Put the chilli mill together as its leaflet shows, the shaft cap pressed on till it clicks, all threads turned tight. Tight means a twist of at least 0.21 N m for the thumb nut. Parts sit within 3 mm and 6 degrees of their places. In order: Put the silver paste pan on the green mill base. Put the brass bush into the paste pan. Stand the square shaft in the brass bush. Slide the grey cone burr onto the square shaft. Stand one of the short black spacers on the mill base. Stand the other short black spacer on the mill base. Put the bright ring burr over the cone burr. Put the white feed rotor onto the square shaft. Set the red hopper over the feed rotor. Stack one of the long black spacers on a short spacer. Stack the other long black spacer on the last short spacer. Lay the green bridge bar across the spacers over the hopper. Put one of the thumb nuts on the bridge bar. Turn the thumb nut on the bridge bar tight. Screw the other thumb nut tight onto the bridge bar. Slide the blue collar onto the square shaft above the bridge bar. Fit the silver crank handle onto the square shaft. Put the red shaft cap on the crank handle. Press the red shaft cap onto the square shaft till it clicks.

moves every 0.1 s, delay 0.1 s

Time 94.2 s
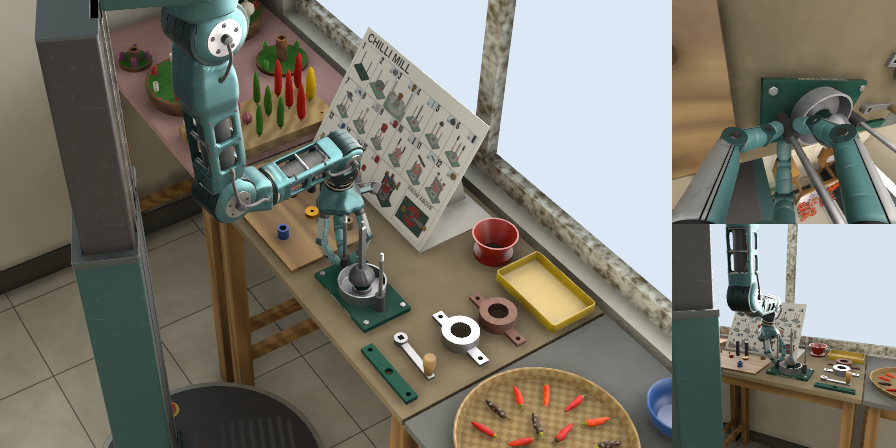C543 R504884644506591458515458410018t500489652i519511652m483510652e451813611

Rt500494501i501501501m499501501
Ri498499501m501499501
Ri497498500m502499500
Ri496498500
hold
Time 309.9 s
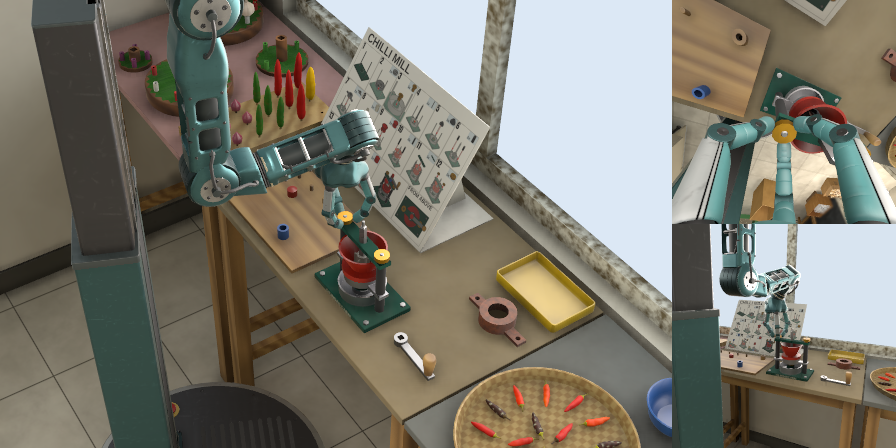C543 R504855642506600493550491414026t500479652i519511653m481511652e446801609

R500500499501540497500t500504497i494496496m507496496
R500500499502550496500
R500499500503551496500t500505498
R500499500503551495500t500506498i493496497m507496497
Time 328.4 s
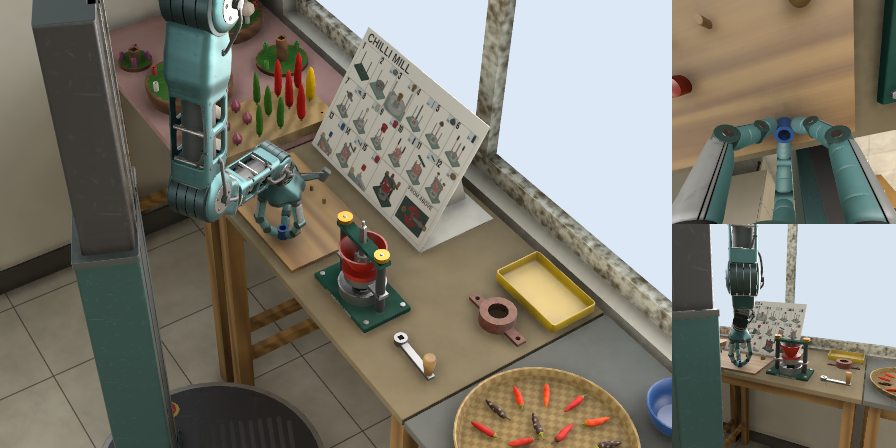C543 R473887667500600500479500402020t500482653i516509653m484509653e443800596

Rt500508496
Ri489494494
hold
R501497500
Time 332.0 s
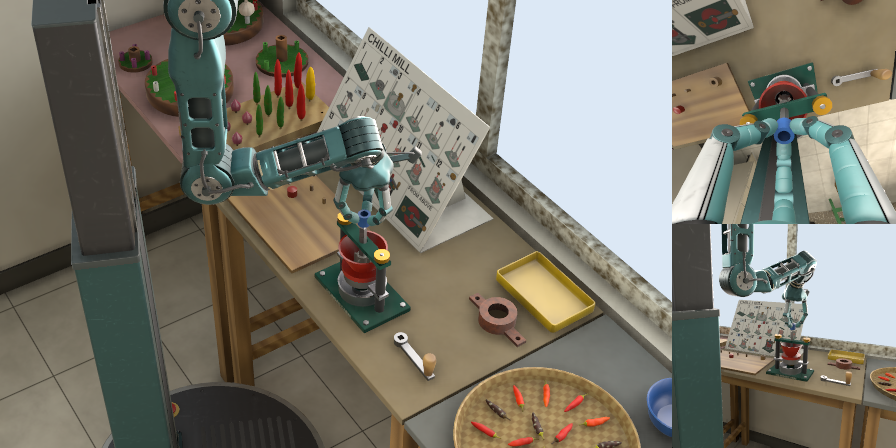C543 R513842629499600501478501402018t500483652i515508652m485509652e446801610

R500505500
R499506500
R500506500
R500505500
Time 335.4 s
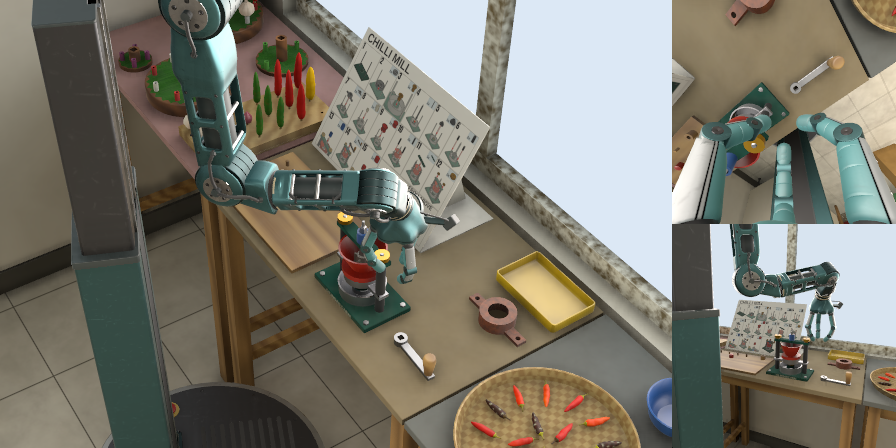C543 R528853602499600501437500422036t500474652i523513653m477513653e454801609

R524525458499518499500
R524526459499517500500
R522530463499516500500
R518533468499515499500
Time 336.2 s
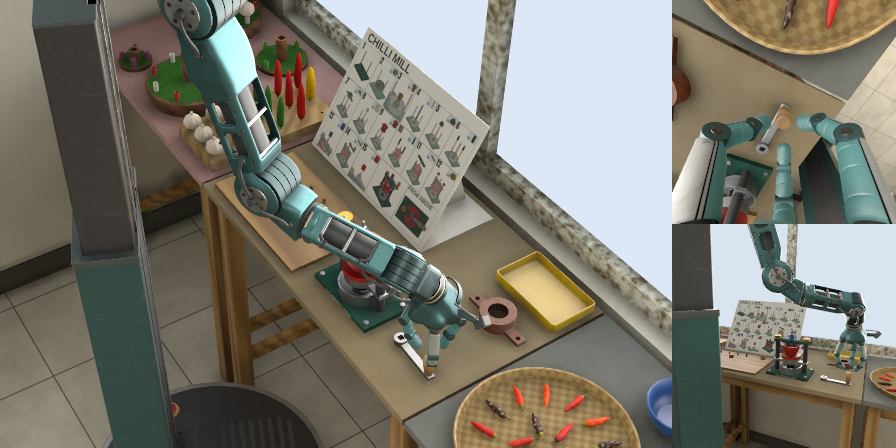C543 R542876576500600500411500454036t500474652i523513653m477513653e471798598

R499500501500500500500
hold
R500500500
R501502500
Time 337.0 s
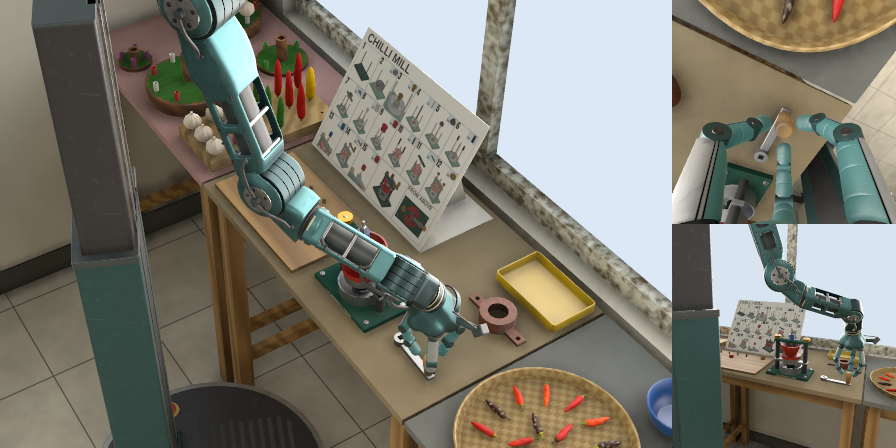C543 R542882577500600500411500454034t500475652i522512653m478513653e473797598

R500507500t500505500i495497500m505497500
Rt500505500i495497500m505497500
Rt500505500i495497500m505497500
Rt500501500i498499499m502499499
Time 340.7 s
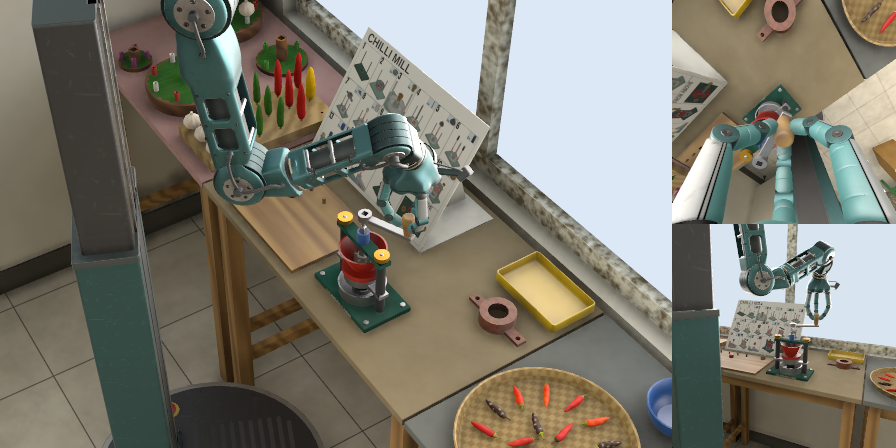C543 R532834615500600500439500421017t500483651i514508652m485509652e461801609

R500500500
R500501500501499501500
R500503500502499501500
R500504500502499501500
R500505500501499501500
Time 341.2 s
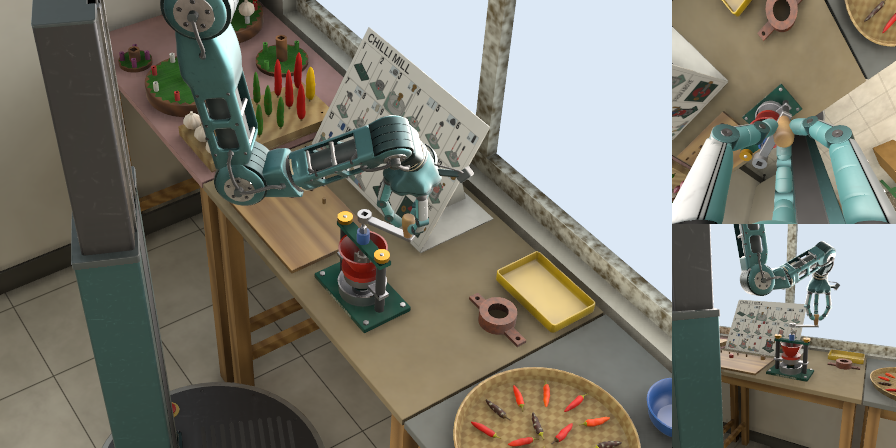C543 R532834615499600501439500420017t500483651i514508652m485509652e461801609

R500505499
R500505500
R499505500
R499505500i470484478
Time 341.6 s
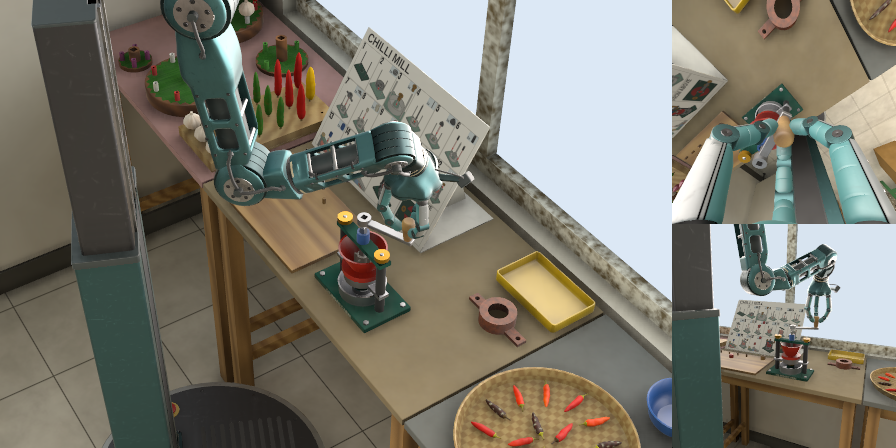C543 R532837615498600502440501420017t500483651i514508652m485509652e461801609

R500506500
R500505500
R500505500
R500505500
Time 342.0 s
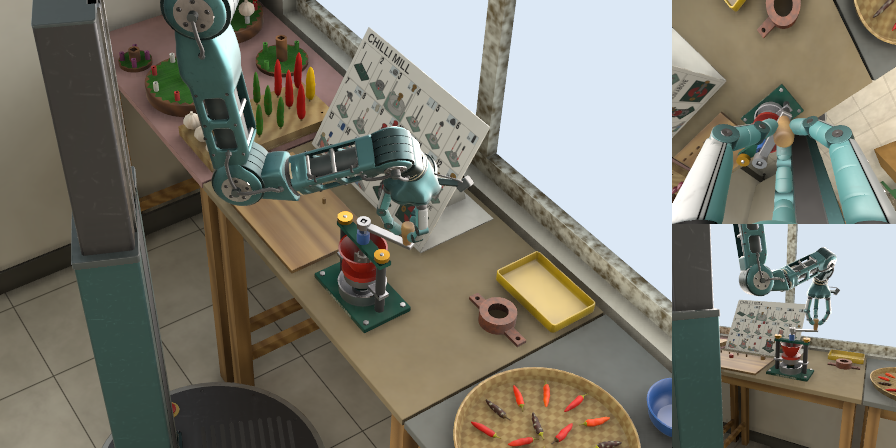C543 R532839615498600502440501420017t500483651i514508652m485509652e460801609

R500505500
R500504500
hold
hold
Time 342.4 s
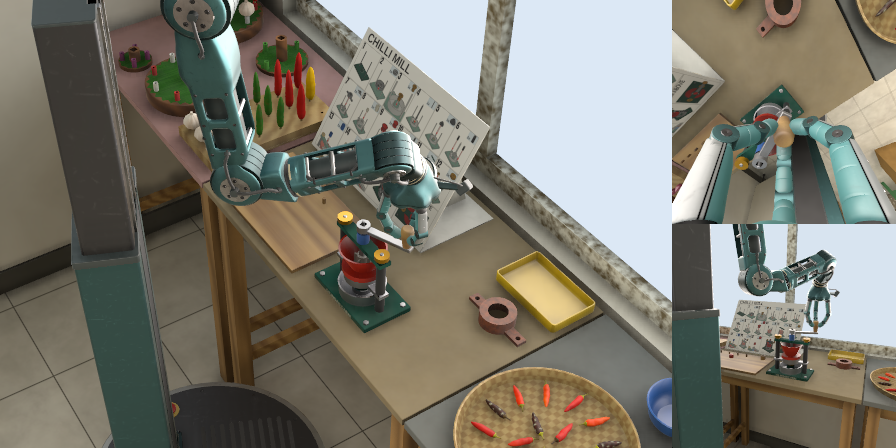C543 R532841615498600502440501420017t500483651i514508652m485509652e459801609

hold
R499500499500501500500i470484478
R499500498500502500500i470484478
R498500497500505500500i470484478
R496500496500507500500i470484478
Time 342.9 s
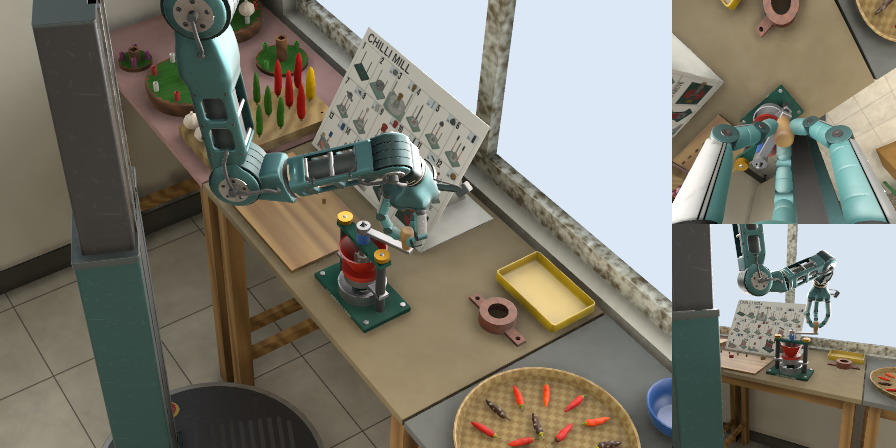C543 R532841614499600502438501421017t500483651i514508652m485509652e459801609

R495501494500509500500i470484478
R494500493500510500500i470484478
R494500493500511500500i470484478
R493501494500512500500i470484478
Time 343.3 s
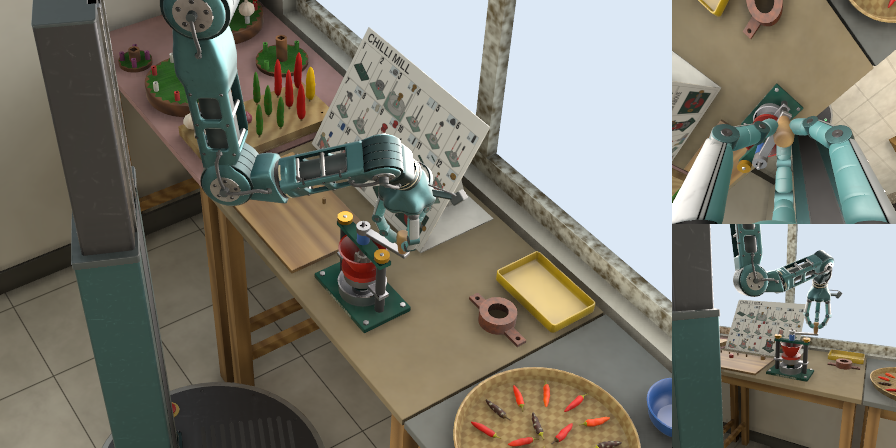C543 R530842612499600502428501430017t500483651i514508652m485509652e456801609

R493500494500512500500i470484478
R493500494500511500500i470484478
R494500495500509500500i470484478
R495500496500508500500i470484478
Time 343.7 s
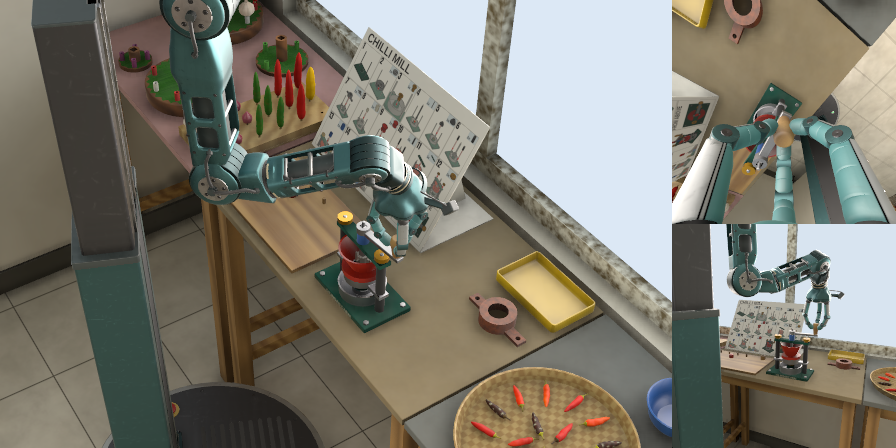C543 R527842609499600502417501444017t500483651i514508652m485509652e450802610

R496500497500506500500i470484478
R497500498500504500500i470484478
Ri470484478
Ri470484478
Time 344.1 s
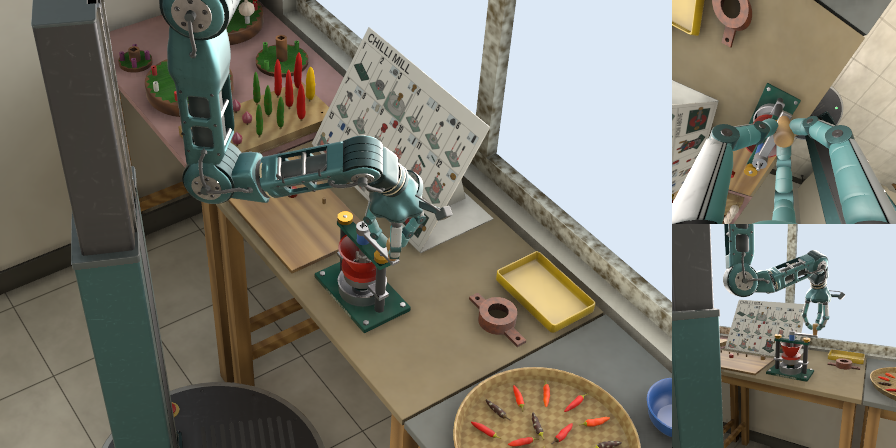C543 R525842608499600503414501450017t500483651i514508652m485509652e448801611

Ri470484478
Ri470484478
Ri470484478m532482475
R501499499i470484478
R501499499500500501500i470484478
Ri470485478
R500499500i469485478
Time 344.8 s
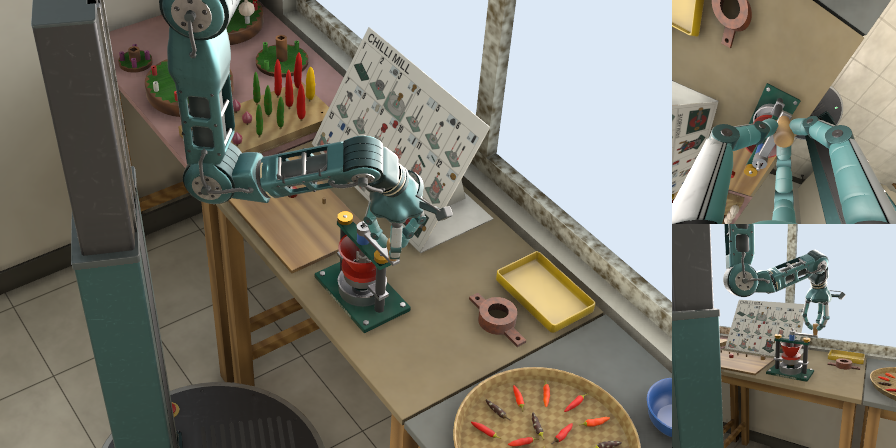C543 R526842608499600503414500450017t500483651i514508652m485509652e448802611

Ri470485478
Ri470485478
Ri470485478
Ri470485478
Ri470485478
R500500499501500499500i470485479
R501500499i470485479
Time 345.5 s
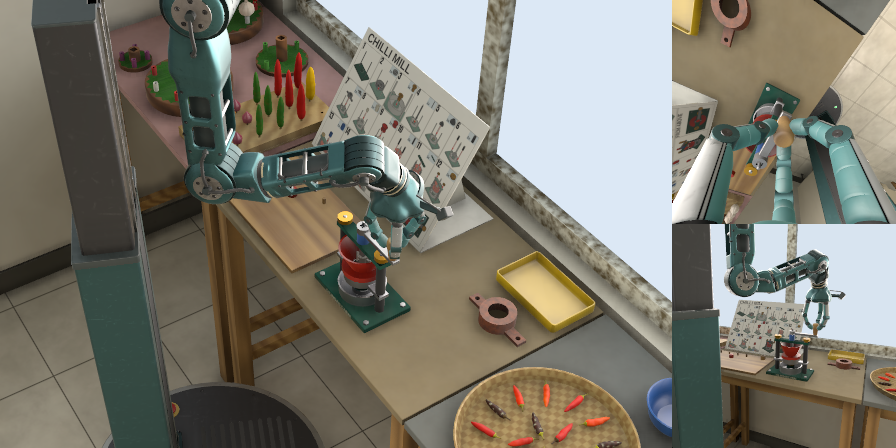C543 R526842608499600503414500450017t500483651i514508651m485509652e449802611

Ri470485479
Ri470485479
Ri470485479
Ri470485479
Ri470485479
Ri470485479
Rt500518490i476488485m525486483
Rt500506497i491496496m509495495
Rt500499500i501500500m499500500
Rt500499500
Rt500499500i501501500m499501500
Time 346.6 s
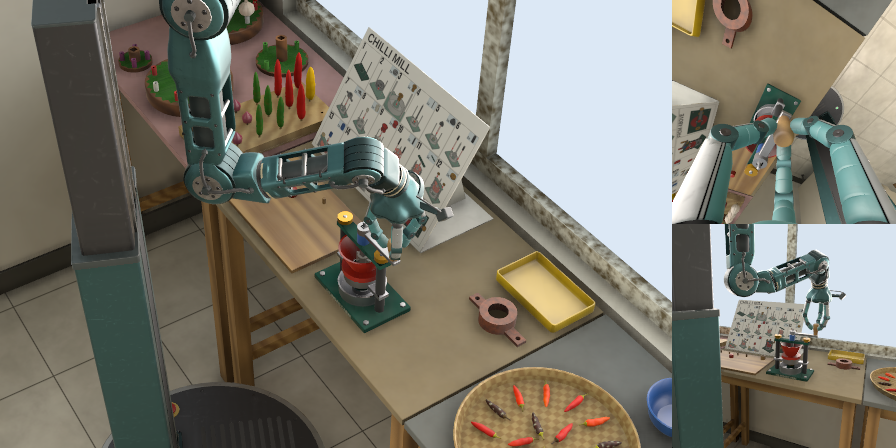C543 R526842608500600503414501450021t500481652i516509652m483510653e448802611

Rt500498500i501501500m499501500
Rt500494500i505503500m495503500
Rt500491500i508505500m492504499
Rt500493501m494504500
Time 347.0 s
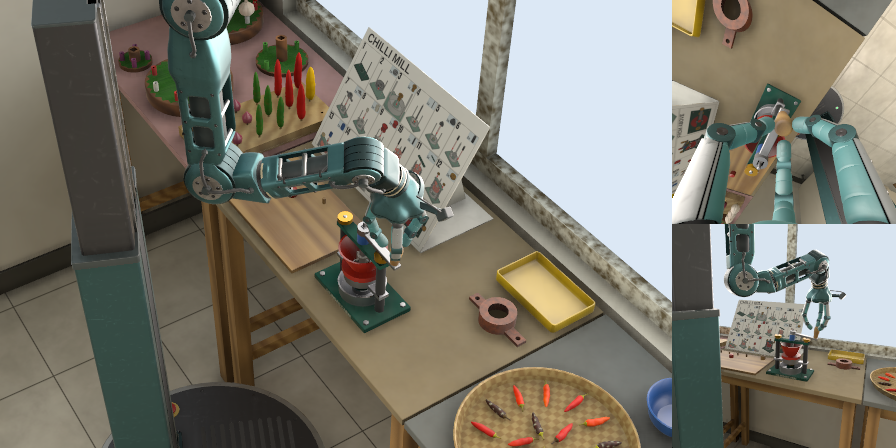C543 R526842608500600503414501450028t500477652i519511652m480511653e449802611

hold
hold
hold
R499492500500497500500
R498484502500492500500
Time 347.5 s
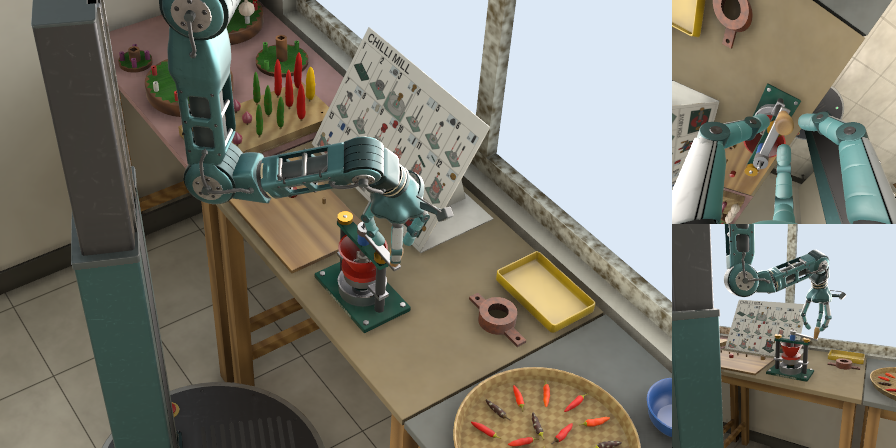C543 R526842608500600503414501450040t500471653i525514652m476514653e449802611

R497484506500487499500
R494489512499483499500t500504500i498499500m503498500
R489494521499482500500t500504499i497498499m504498499
R484498529499482500500t500512496i486492495m514492494
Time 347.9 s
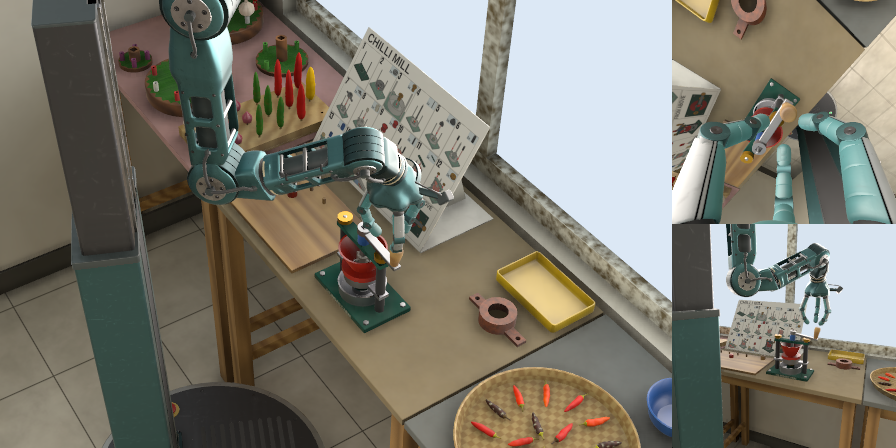C543 R525836610500600503423502436040t500472653i525514652m476514653e450802610

R480503537500482500500t500501500i497498500m502499500
R476507543500484500500t500508497i491495496m509495496
R475509546500486500500t500496502i505503503m495503503
R474511547500488500500i504502502
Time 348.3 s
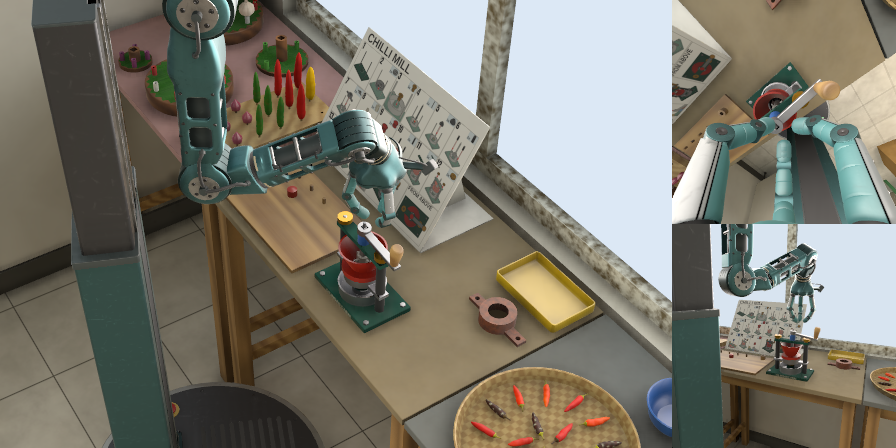C543 R517837625500600501442501418023t500479651i517510650m483510651e444801610

R475513546501490500500
R475514546501491500500
R475514546501492500500t500499500
R475515546501493500500
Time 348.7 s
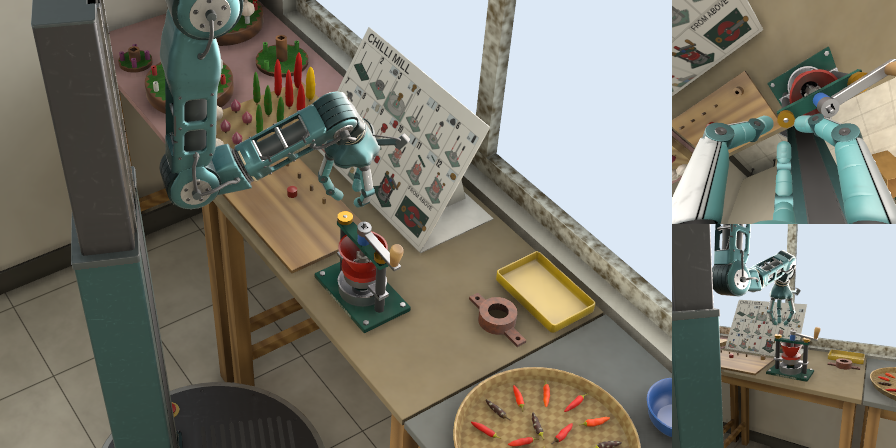C543 R506842645500600500456500410031t500476652i521512652m480512652e438801606

R475516546501493500500
R476516546500493500500
R476518546500493500500
R476520546501494500500
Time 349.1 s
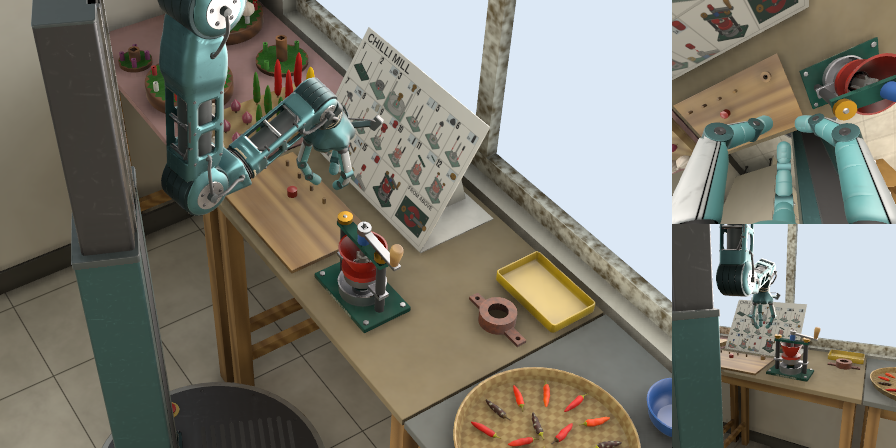C543 R495849664500600500466500406031t500476652i521512652m480512653e442801603

R477522545501494501500
R478524543501494501500
R479528541501494500500
R479532539501494500500
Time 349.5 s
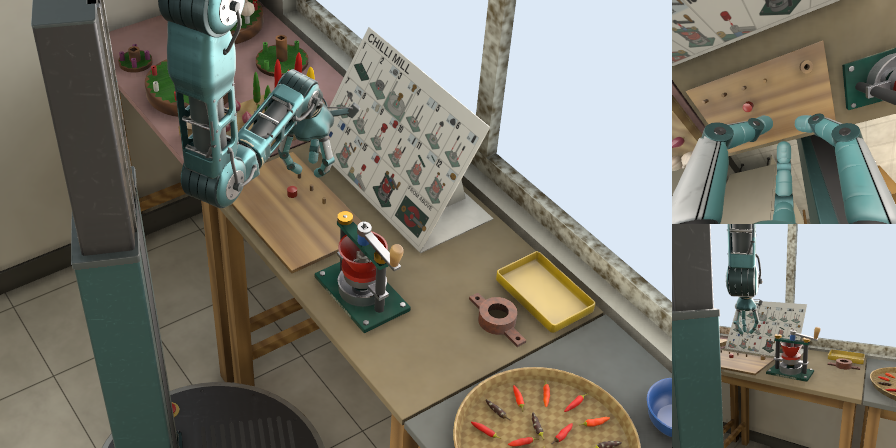C543 R485858683500600500475500403031t500476652i521512652m480512653e449801608

R482537534501495500500
R486540528501496500500
R491539518
R496533510501499500500
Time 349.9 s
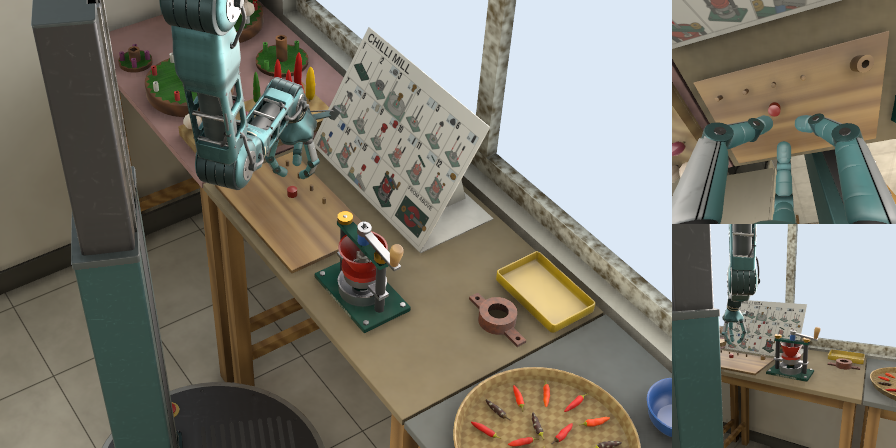C543 R477873697500600500483500401031t500476652i521512652m480512653e453801619

R499520503
R500507501
R500501499
hold
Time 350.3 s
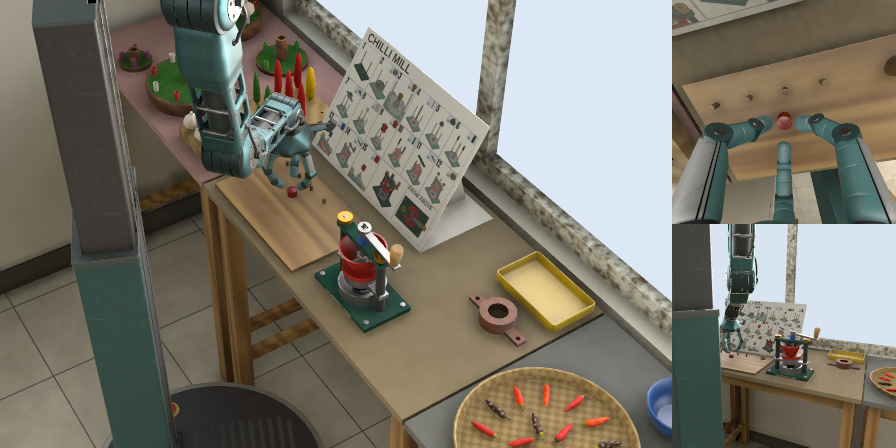C543 R476882700500600500484500401031t500476652i521512652m480512653e454800624

R500501500
R501507500
R501514500t500503500i498499500m503499500
R501514500t500505500i496498500m504497500
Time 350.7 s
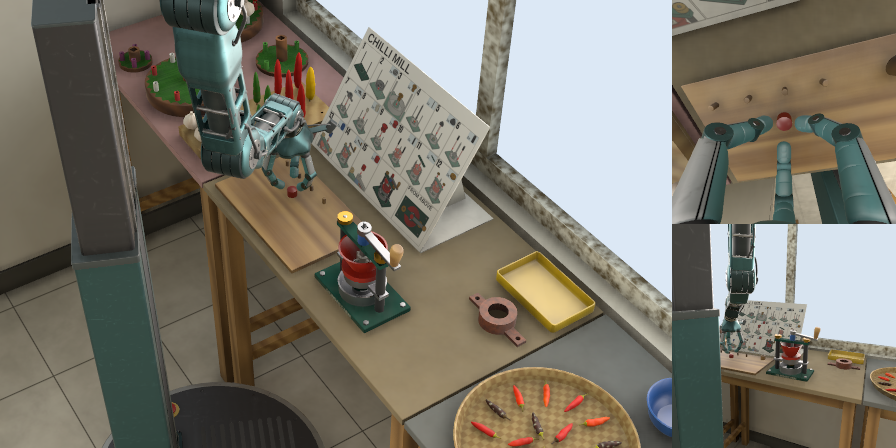C543 R476883700500600501484501401031t500476652i521512652m480512653e455800624

R500510500
R500505500t500505500i496498500m505497500
Rt500505500i496498500m505497500
R500500500t500505500i496498500
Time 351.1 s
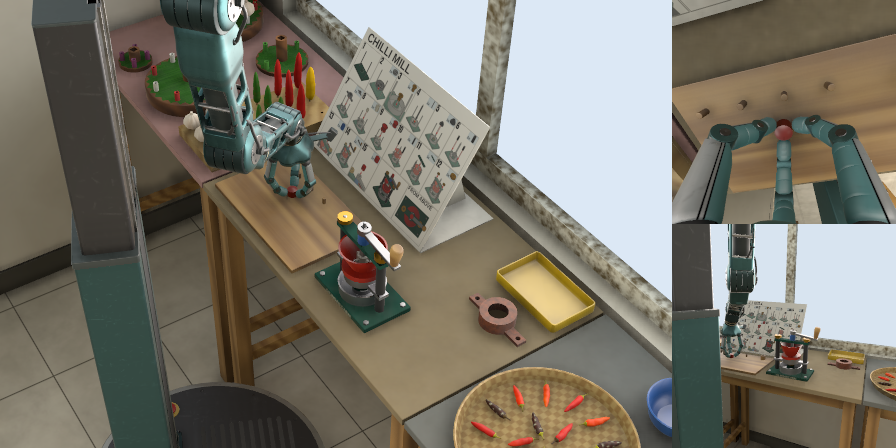C543 R476888700500600500484500401022t500481652i517510652m484509653e455800626

Rt500501500i499500500m502499500
Rt500503498i495497498m506497497
Rt500507496i491495495m510494494
Rt500509496i489493494m512493493
Rt500509496
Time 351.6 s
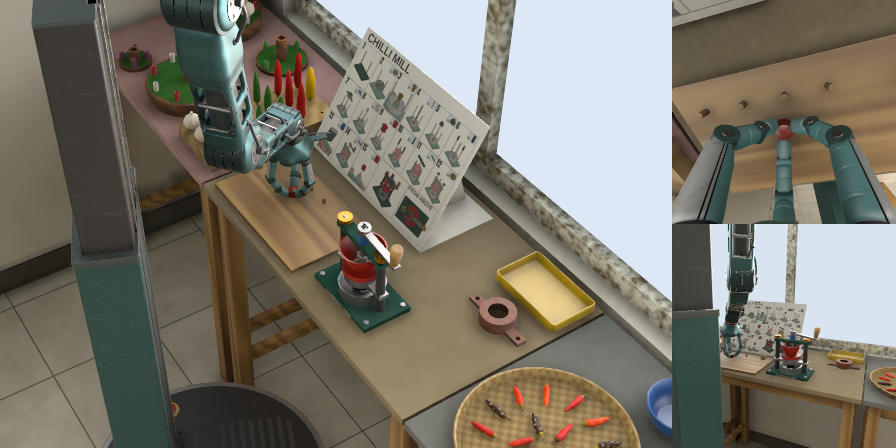C543 R476888700500600500484500401017t500483652i515509652m486508653e455800626

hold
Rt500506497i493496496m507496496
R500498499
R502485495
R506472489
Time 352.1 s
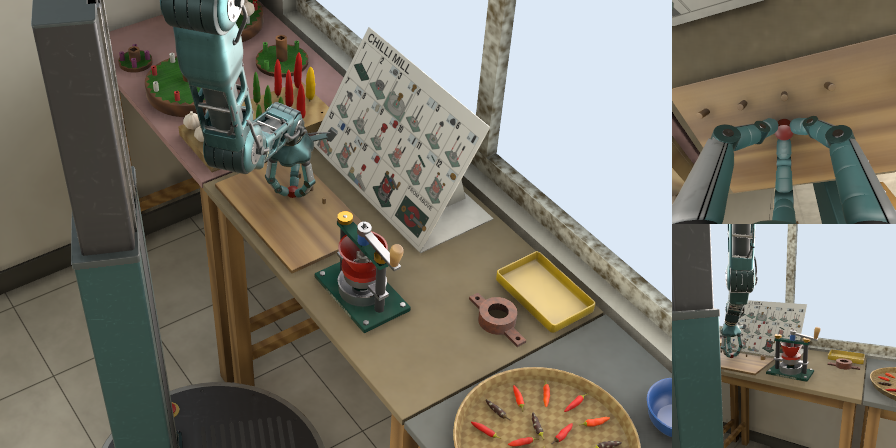C543 R476888700500600500484500401017t500483652i515509652m486508652e455800626

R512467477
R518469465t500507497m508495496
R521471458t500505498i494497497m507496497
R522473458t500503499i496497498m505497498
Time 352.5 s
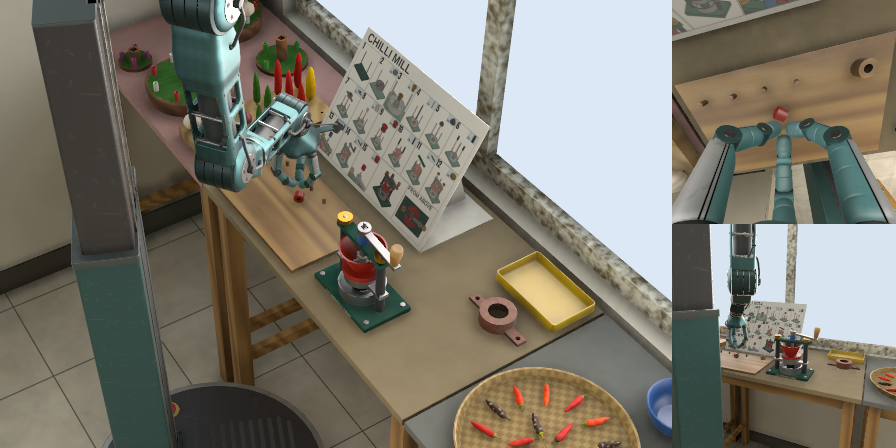C543 R481875691500600501484501401005t500488650i509505649m492505649e452801614

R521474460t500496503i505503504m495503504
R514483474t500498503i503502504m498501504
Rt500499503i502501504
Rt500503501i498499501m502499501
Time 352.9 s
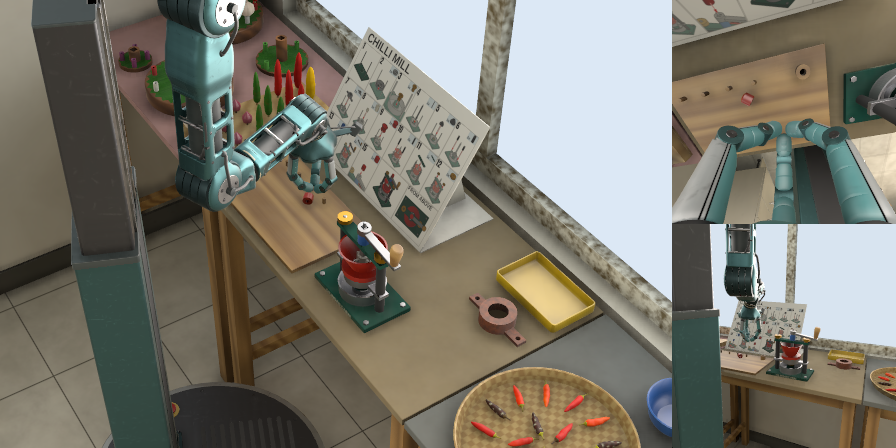C543 R489865675500600501484501401007t500487651i511506651m491505651e446801605

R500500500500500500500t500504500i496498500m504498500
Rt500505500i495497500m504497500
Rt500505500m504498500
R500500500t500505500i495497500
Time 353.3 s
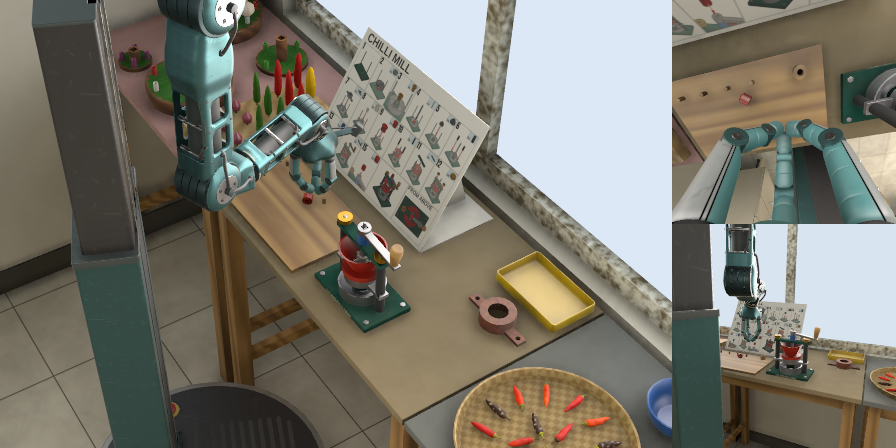C543 R489865675500600501484501401001t500491653i509505653m493504653e446801605

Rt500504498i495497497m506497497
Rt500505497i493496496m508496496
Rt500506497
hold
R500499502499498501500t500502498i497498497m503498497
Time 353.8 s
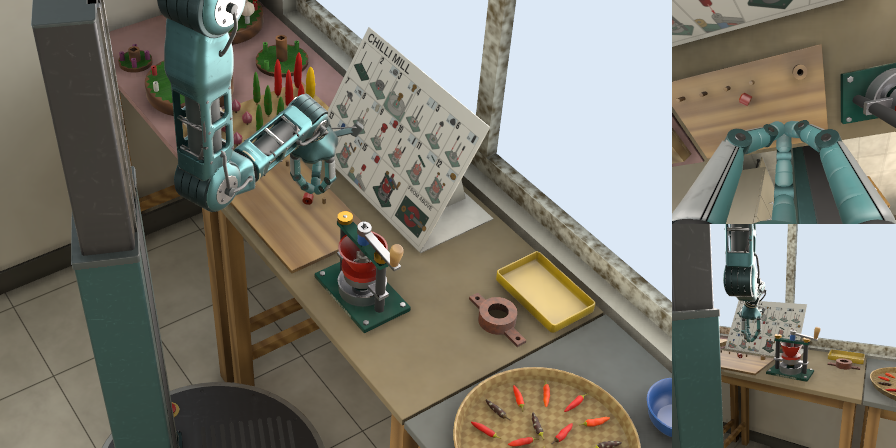C543 R489865675500600501484501401000t500492653i507504653m494504654e446801605

R500497504498495502500t500492499i506503499m494503499
R499494507496492503500t500484499i513507499m486508499
R499492510493488505500t500484500i514508500m486508500
R499491512492485506500
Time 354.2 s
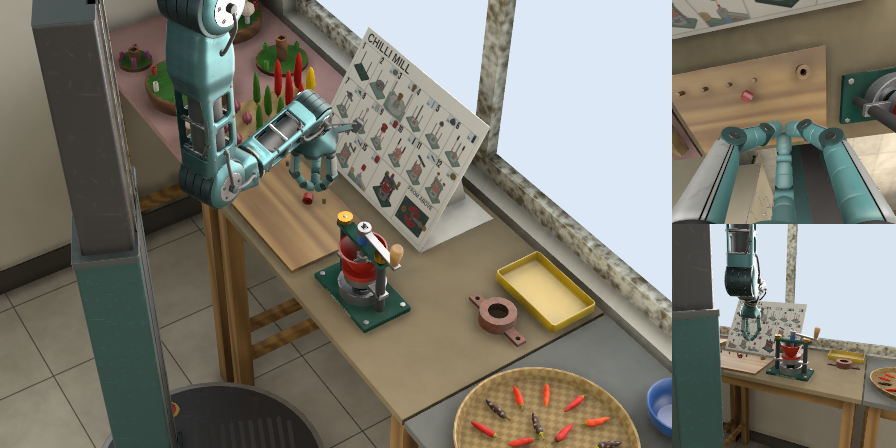C543 R489864677497600497493496400016t500482652i514508652m487508652e450802610

R499490513492484507500
R498489513492484507500t500499500
R498489513492484507500
R498490513492484507500
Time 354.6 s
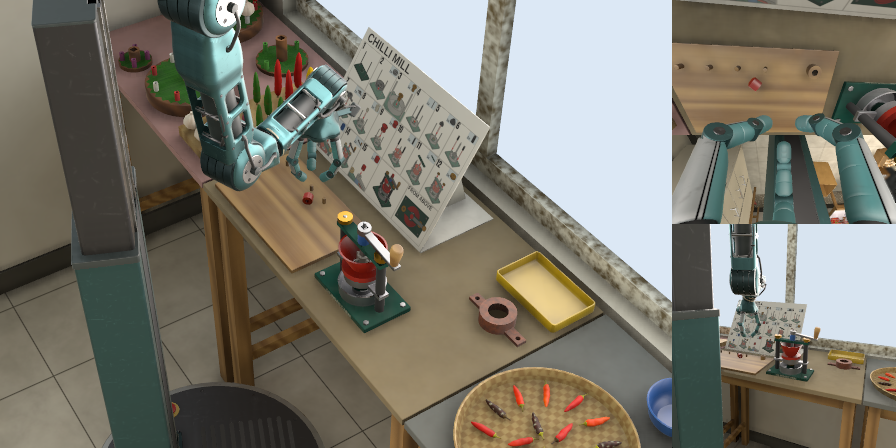C543 R488860681491598485514486402032t500475652i521512652m479512653e457801619

R498490513492484507500
R498489513492484506500
R498489513491484506500
R498490513491485507500
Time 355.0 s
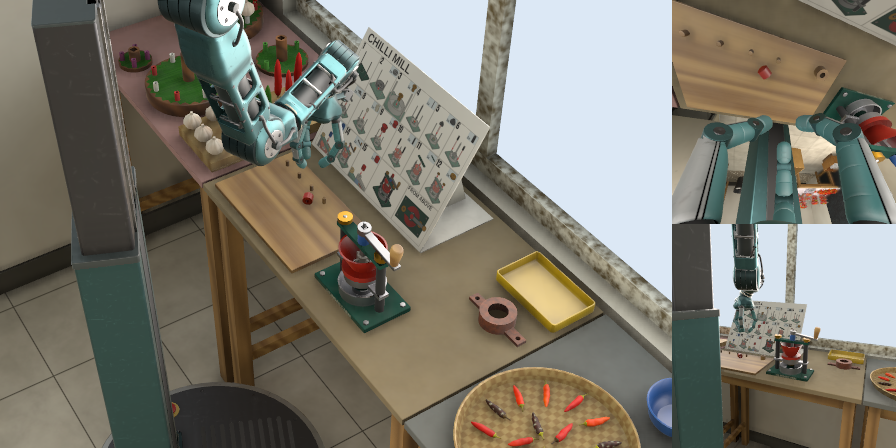C543 R487855686487595471538477410033t500475652i522513652m479512653e465797632

R498490513492485507500
R498490513492484507500
R498490513492484506500
R498490513492485506500
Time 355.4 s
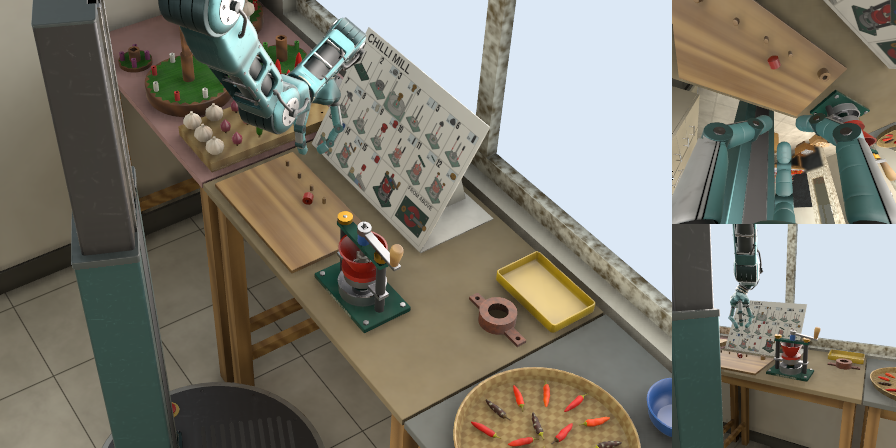C543 R486851691486589456560472425033t500475652i522513652m479512653e471790647

R498491512493486506500
R498493510495488505500
R498495507496491504500
R499497503497495502500
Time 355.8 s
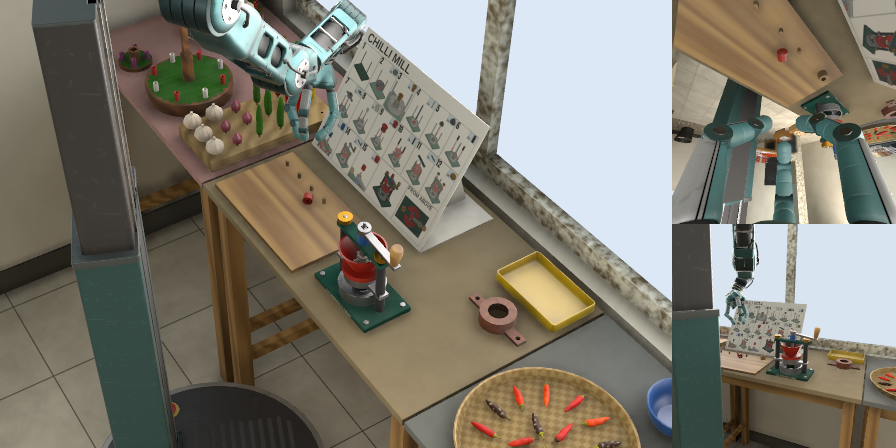C543 R485847696490582444576471442033t500475652i522513652m479512653e475781660

R500498501
hold
hold
hold
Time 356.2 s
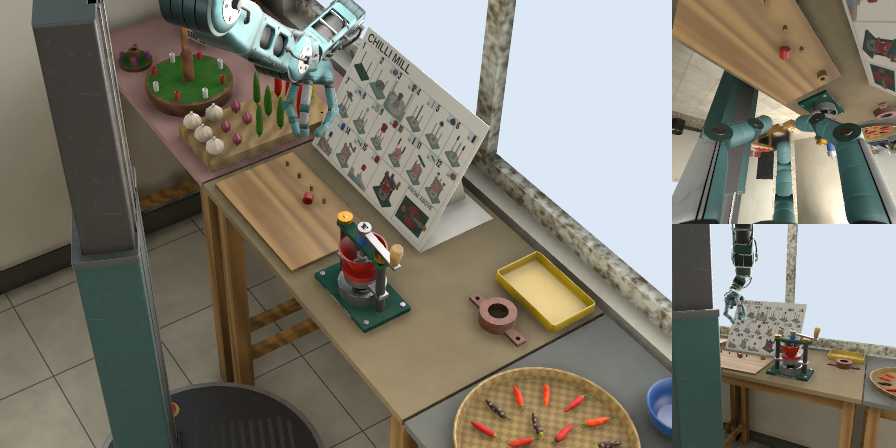C543 R485846697491581442579470446033t500475652i522513652m479512653e476778664

R500503500
R500509500e500509499
R500516500e500518499
R500522500e500523499
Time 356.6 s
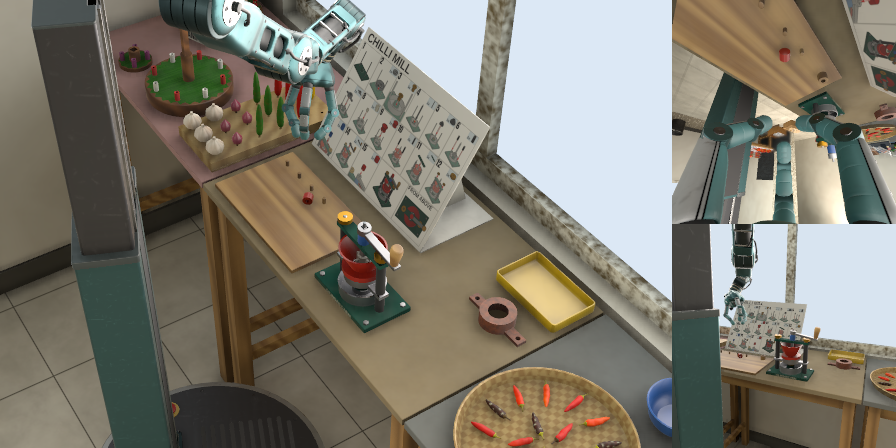C543 R485849697491581442579470446033t500475652i522513652m479512653e476779664

R500526500e501521501
R500526500e501520501
R500523500e500521500
R500522500e500521500
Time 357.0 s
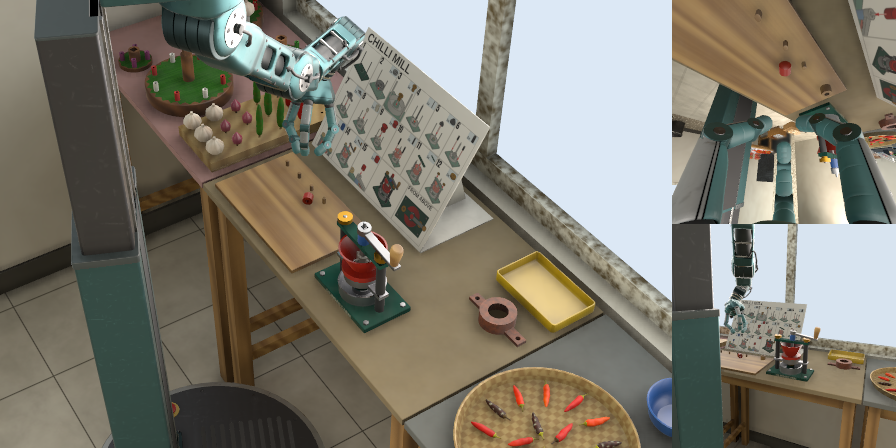C543 R485859697491581442579470446033t500475652i522513652m479512653e476788664

R500522500e500521500
R500520500e500521500
R500519500e500521499
R500520500e500521500
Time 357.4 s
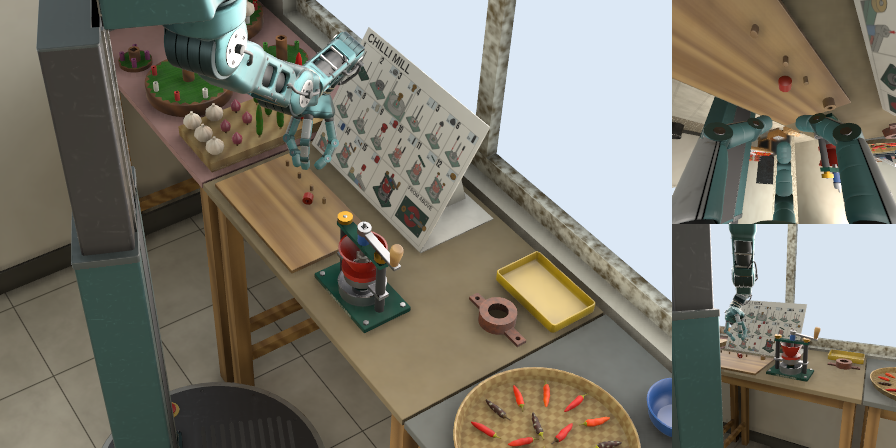C543 R485868697491581442579470446033t500475652i522513652m479512653e476797664

R500521500e500521500
R500520500e500522500
R500517500e499523498
R500512500e499521498
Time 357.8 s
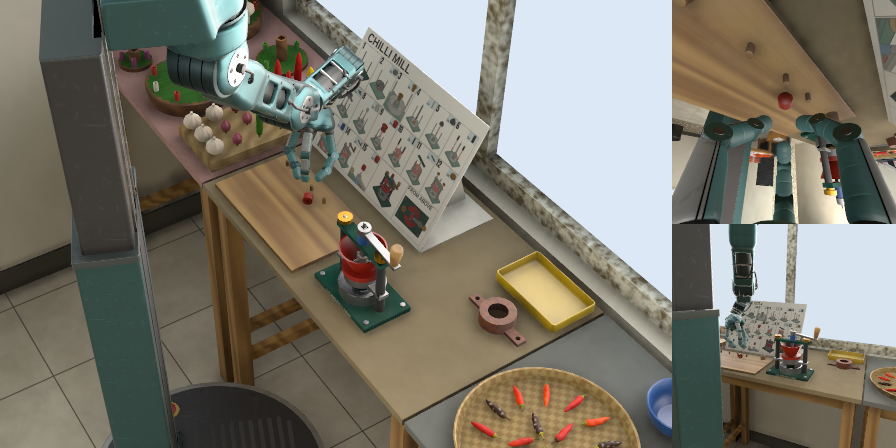C543 R485877697491581442579470446033t500475652i522513652m479512653e476805664

hold
hold
hold
hold
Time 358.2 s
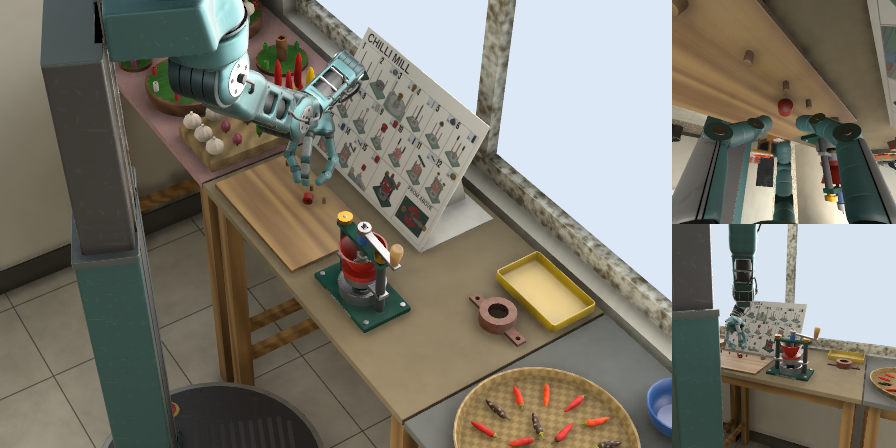C543 R485879697491581442579470446033t500475652i522513652m479512653e476811663

hold
R499509497
R499517494
R499518493
R499513495t500503500i498499500m503498500
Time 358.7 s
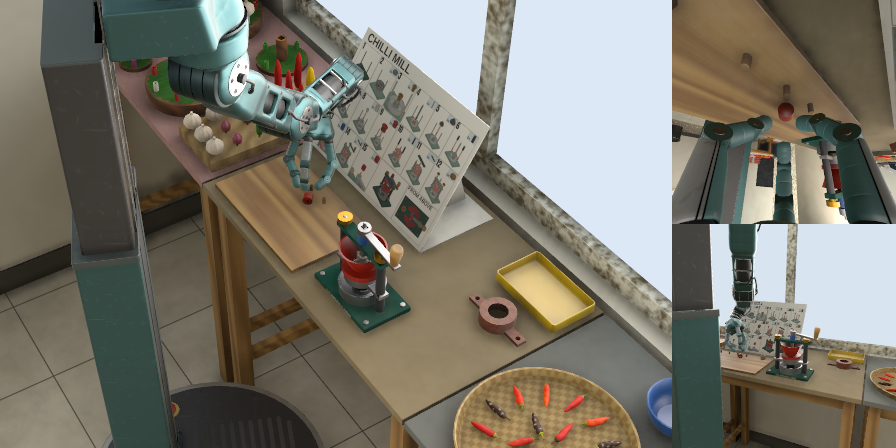C543 R485882696491581442579470446033t500475652i522513652m479512653e476811663

R499511496t500505500i496498500m505497500
R499510496t500505500
Rt500505500i496498500m505497500
Rt500503500i499500500m505497500
